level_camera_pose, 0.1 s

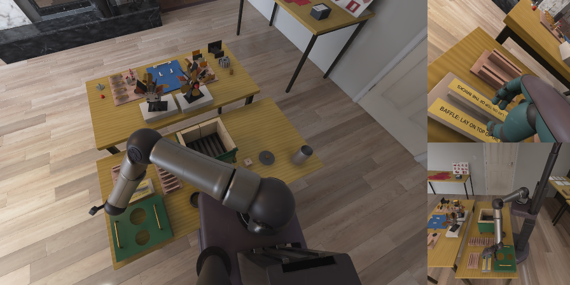R -428 922 207, 0 100 0, -41 0 91, 27, tips 15 25 125, 24 68 126, 6 67 125, -10 40 66, -22 39 59. Base. Camera 981, 0 88 47, 100 0 0
R393730302500600500459500591027t500500500i500500500m500500500r500500500l500500500 B500500500

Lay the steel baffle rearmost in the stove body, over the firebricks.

R393731301500600500459500591027t501500500l501500500
